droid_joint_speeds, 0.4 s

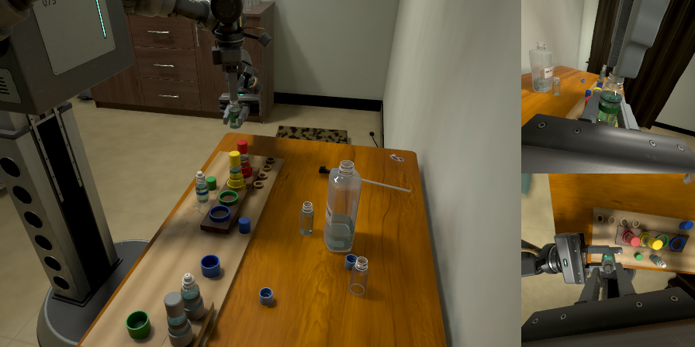R joints 116 -22 -112 82 -62 29 -7, 438 134 224, 0 0 -100, 39 -92 0, 27. L joints 53 56 -97 111 12 27 -126, 442 115 159, 17 -99 0, -99 -17 0, 28. Torso joints 706. Base. Camera 794 -728 590, -26 79 -55, 95 31 -2

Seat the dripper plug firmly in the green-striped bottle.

[0.03, 0.01, 0.02, 0.01, -0.01, 0.03, 0.00, 0.75, 0.00, 0.00, 0.00, 0.00, 0.00, 0.00, 0.00, 0.83, 0.000, 0.000, 0.000, 0.000]
